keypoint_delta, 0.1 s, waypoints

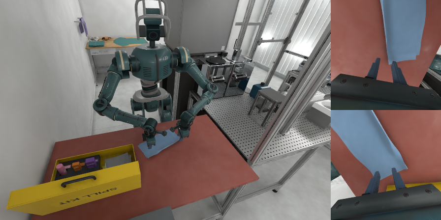R -76 776 657, -8 98 18, 26 19 -95, 34. L 126 773 724, -9 98 17, -26 -19 95, 32. Base. Camera 843, 2 60 80, 100 -4 0

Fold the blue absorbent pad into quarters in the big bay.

R491497527514505496502500483 L491496499514506490501499486 B500500500
